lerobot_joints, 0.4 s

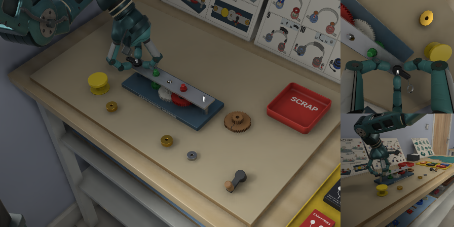R joints 13 29 54 -39 -91 -76, 489 -167 64, 0 -1 -100, 41 91 0, 32, tips 0 -26 136, 21 12 136, -20 12 136. Torso joints 813. Base. Camera -441 -454 894, 67 16 -72, 13 -99 -9
{"j1.pos": 13.0, "j2.pos": 28.7, "j3.pos": 53.6, "j4.pos": -39.4, "j5.pos": -91.0, "j6.pos": -76.4, "grip.pos": 22, "thumb_x.pos": 0.0, "thumb_y.pos": -25.6, "thumb_z.pos": 136.1, "index_x.pos": 21.3, "index_y.pos": 12.3, "index_z.pos": 136.0, "middle_x.pos": -20.3, "middle_y.pos": 11.7, "middle_z.pos": 136.0, "t1.pos": 812.9, "forward.pos": 0.0, "left.pos": 0.0, "turn_left.pos": 0.0}

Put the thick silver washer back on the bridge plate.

{"j1.pos": 15.9, "j2.pos": 22.8, "j3.pos": 71.4, "j4.pos": -40.3, "j5.pos": -98.3, "j6.pos": -86.3, "grip.pos": 21, "thumb_x.pos": 0.0, "thumb_y.pos": -24.1, "thumb_z.pos": 136.1, "index_x.pos": 21.1, "index_y.pos": 11.6, "index_z.pos": 136.0, "middle_x.pos": -20.8, "middle_y.pos": 11.9, "middle_z.pos": 136.1, "t1.pos": 812.8, "forward.pos": 0.0, "left.pos": 0.0, "turn_left.pos": 0.0}
